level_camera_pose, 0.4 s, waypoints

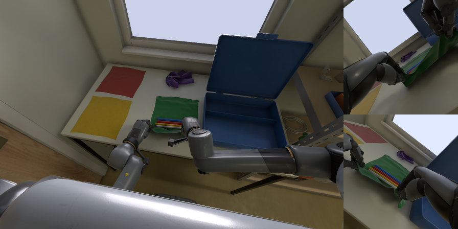R 57 601 309, -10 99 12, 4 -12 99, 0, tips 15 42 123, 24 49 124, 6 50 126, -13 47 121. L -105 635 347, 23 81 54, -23 58 -78, 0, tips 17 -41 125, 24 -54 126, 6 -50 125, -13 -47 121. Base. Head 10 56. Camera 1476, 0 83 56, 100 0 0
R514650327490599512504488599000t500500500i500500500m500500500r500500500 L474659337523581554477558422000t500500500i500500500m500500500r500500500 B500500500 E500500

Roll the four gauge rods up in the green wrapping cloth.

Rt505526488i499484493m500490495 Lt504469486i499519492m500509495
